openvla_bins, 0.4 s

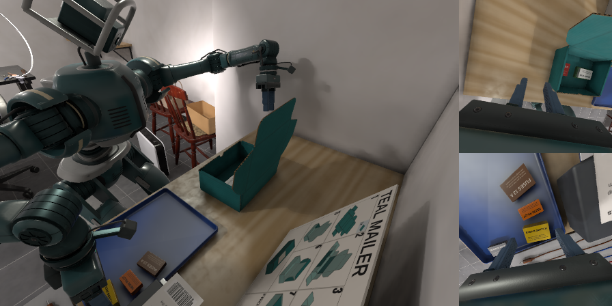R -253 260 420, -1 82 57, 62 45 -64, 79. L 153 -176 839, 6 96 26, -60 24 -76, 34. Base. Camera 512, 1 -83 -56

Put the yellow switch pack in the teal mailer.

128 150 142 127 128 129 173 128 128 128 128 128 128 78 128 128 128
